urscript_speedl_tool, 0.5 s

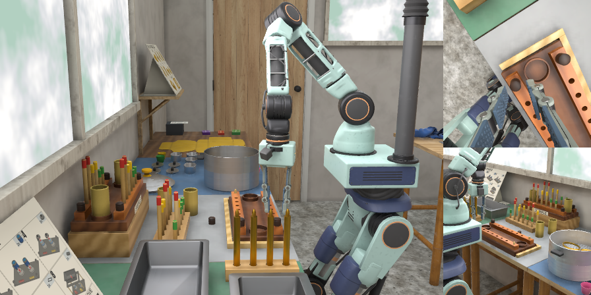R 154 429 1211, 0 100 0, -97 0 24, 36. Base. Camera 541, 0 21 98, 100 0 0

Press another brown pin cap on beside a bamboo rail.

speedl(in_tool([-0.068, 0.163, -0.049, 0.01, 0.00, 0.63]), a=5)
rq_move(189)
set_base([0.000, 0.000, 0.000])
